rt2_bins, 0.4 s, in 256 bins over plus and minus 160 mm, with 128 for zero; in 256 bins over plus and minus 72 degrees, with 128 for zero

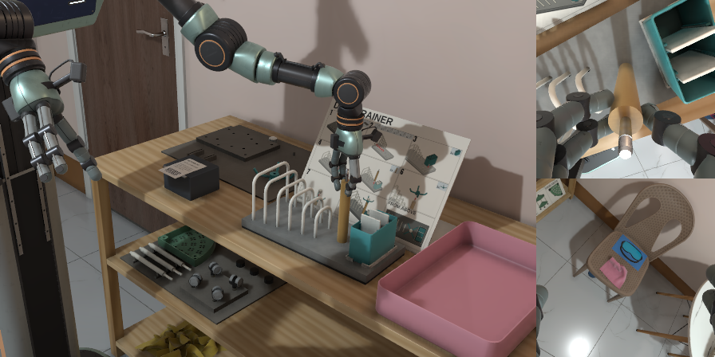R 504 -286 1231, 65 -9 -75, 41 -79 45, 126, tips 0 -75 146, 12 74 147, -12 74 147. L 588 397 955, 0 0 -100, 81 -59 0, 17, tips 0 19 145, 12 -17 146, -12 -12 147. Base. Camera 1174 -803 1606, -50 75 -43, 83 56 1

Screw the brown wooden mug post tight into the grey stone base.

0 128 128 128 128 128 128 0 128 128 128 128 128 128 128 128 128 128 128 128 128 128 80 255 128 125 127 128 130 128 128 130 127 128 128 128
